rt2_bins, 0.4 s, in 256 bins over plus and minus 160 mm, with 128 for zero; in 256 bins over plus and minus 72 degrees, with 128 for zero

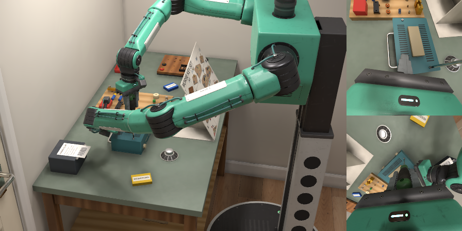R 601 62 228, 0 -1 -100, 63 78 0, 33. L 672 23 81, -26 -66 -70, -93 37 -1, 0. Base. Camera 278 1639 1245, 8 -83 -55, -100 -10 0

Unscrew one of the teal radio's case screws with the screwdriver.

0 128 129 120 128 128 126 201 128 128 128 128 128 128 254 128 128 128
